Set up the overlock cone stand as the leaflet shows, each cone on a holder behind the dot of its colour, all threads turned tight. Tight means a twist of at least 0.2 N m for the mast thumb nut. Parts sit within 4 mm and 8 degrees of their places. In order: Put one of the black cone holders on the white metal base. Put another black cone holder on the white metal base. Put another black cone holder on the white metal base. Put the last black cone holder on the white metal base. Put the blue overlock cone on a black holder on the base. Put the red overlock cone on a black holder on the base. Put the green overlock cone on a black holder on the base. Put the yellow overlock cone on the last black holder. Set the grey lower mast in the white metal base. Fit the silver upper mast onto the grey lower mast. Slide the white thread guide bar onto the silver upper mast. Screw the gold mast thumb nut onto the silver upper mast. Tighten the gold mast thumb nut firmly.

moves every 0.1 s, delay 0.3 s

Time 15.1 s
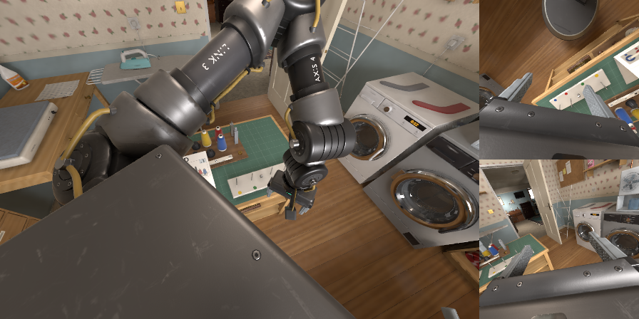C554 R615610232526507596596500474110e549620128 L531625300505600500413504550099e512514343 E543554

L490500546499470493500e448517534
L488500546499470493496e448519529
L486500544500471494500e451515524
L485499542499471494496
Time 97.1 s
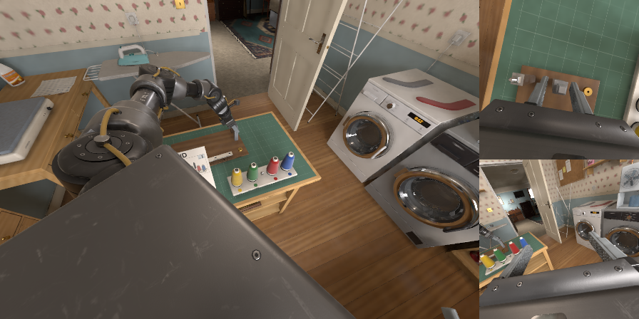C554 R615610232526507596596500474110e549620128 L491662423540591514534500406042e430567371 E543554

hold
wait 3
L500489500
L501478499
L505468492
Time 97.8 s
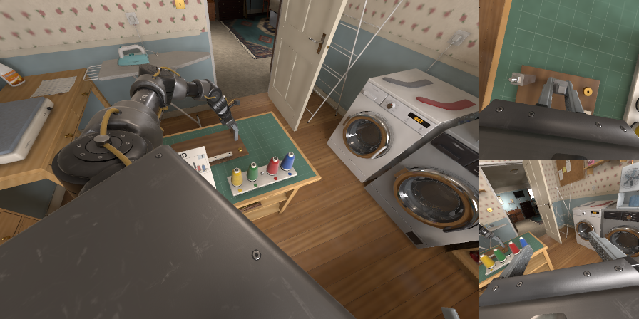C554 R615610232526507596596500474110e549620128 L491663423540591514534500406021e430567371 E543554

L510467481
L517476468
L523489457
L527499451
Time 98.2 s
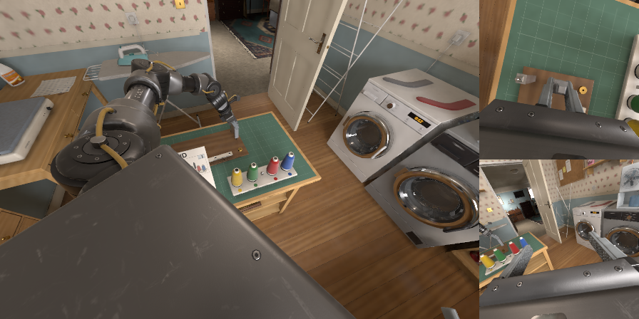C554 R615610232526507596596500474110e549620128 L492654421540591514534500406021e427563371 E543554

L528500450500501500500
L527500450e507501502
L527500450e510501503
L527500450e515502504
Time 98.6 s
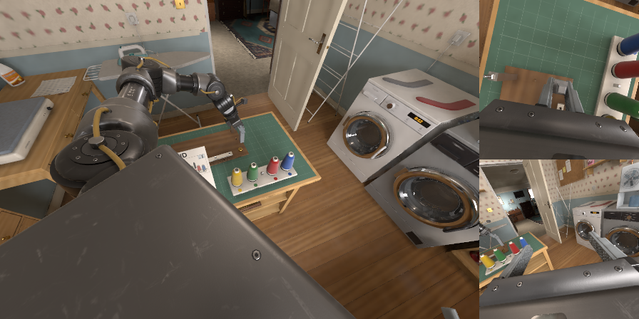C554 R615610232526507596596500474110e549620128 L502650403540591515534500406021e423561370 E543554

L528500450
L528500449
L527500450
L525503453499501500500
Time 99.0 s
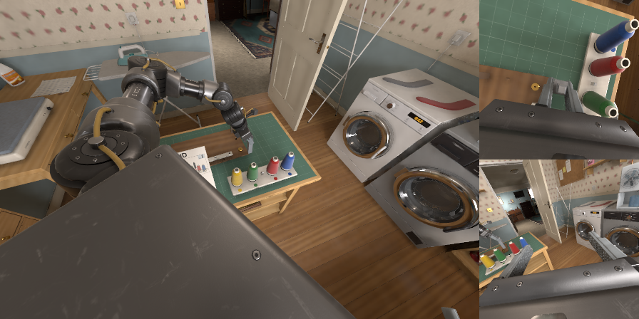C554 R616610232526507596596500474110e549620128 L511650385540591515533500406021e426561371 E543554

L523505458
L518508468
L512508478
L505506489
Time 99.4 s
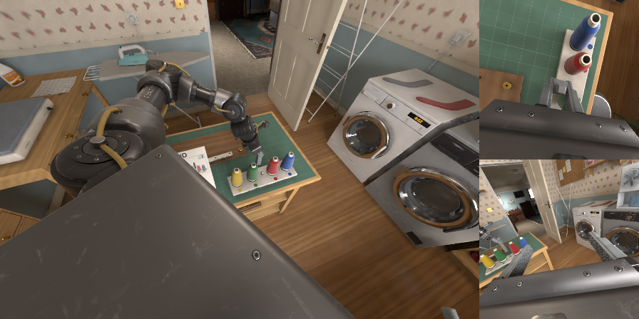C554 R615610232526507596596500474110e549620128 L521651366540591514533500406021e436564373 E543554

hold
L500500499
hold
hold
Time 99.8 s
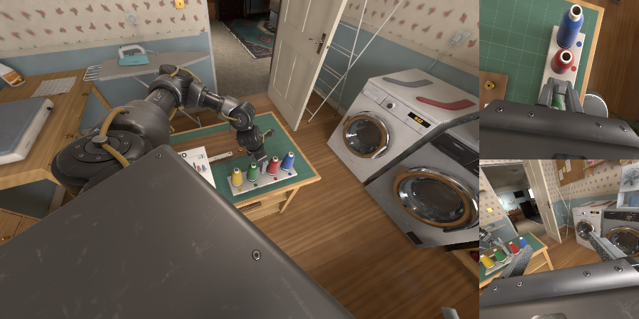C554 R615610232526507596596500474110e549620128 L525653359540591513533500406021e444568373 E543554

L500501500
L500503499
L500504499501501499500
L500505500
L500505500
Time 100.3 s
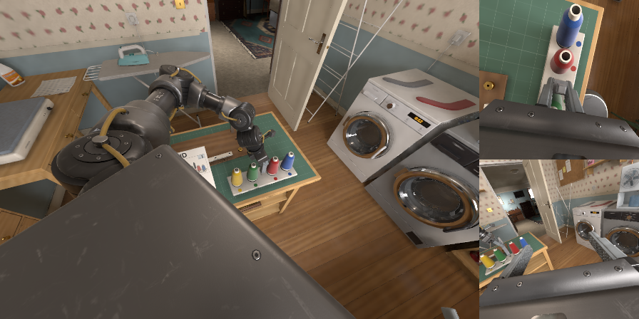C554 R615610232526507596596500474110e549620128 L526654358540591513533500405021e444568373 E543554

L500505500
L500504500
L500502500
hold
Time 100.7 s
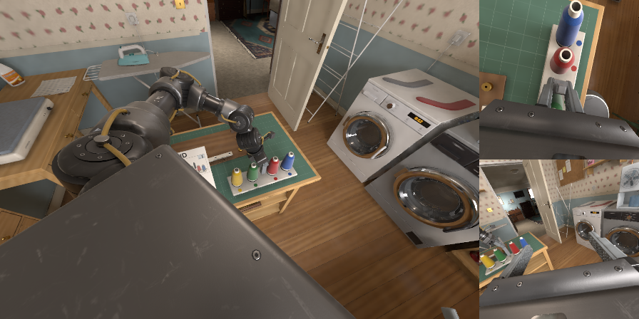C554 R615610232526507596596500474110e549620128 L526655358541590514532500405021e444570373 E543554

hold
L500504500e503499500
L500509500
L500511500
L500509500500500500512
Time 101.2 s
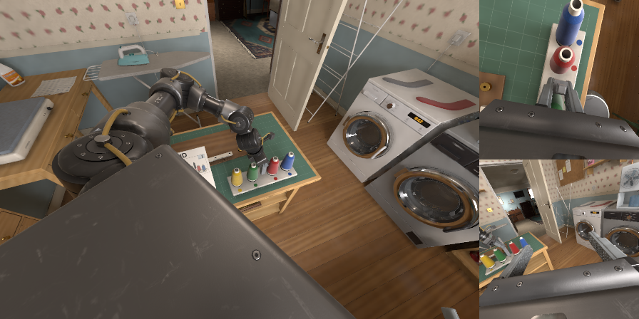C554 R615610232526507596596500474110e549620128 L526656358541590514532500405021e444570373 E543554

L500505500
hold
hold
hold
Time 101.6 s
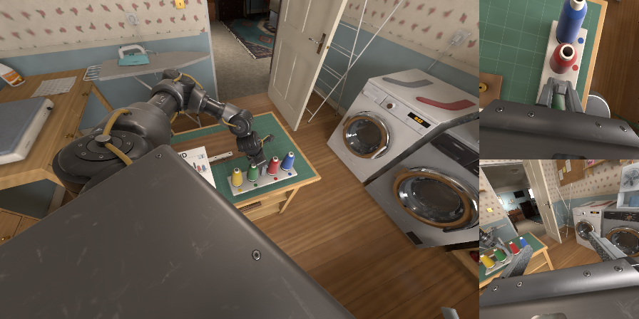C554 R615610232526507596596500474110e549620128 L526660358541590514532500405021e444572372 E543554

hold
L500488501
L500473501
L500456501500499500500
L498450502500498501500
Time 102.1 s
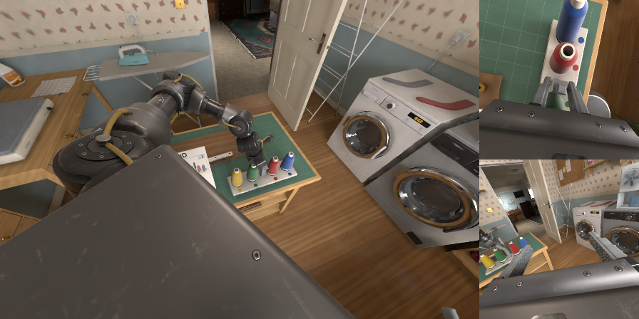C554 R615610232526507596596500474110e549620128 L526659358541590514532500405033e444571372 E543554

L493460515500491501500
L486479529500484501500
L482494538499479500500
L481499539500479500500e488494499
